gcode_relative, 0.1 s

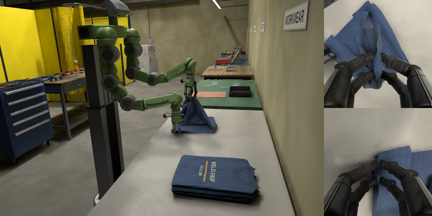R 452 -39 818, -4 21 -98, -18 96 21, 1, tips 18 -7 147, 18 9 148, -18 8 148, -18 -9 148. L 518 180 1000, 0 0 -100, 47 88 0, 1, tips 19 8 145, 18 -9 144, -18 -11 145, -18 8 144. Base. Camera 798 -1582 1448, -27 92 -28, 96 26 -5

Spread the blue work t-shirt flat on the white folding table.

T1 G91 G1 X0.2 Y0.2 Z8.0 A0.0 B0.0 C0.0 S0.0
T2 G91 G1 X0.2 Y0.1 Z8.0 A0.0 B0.0 C0.0 S0.0
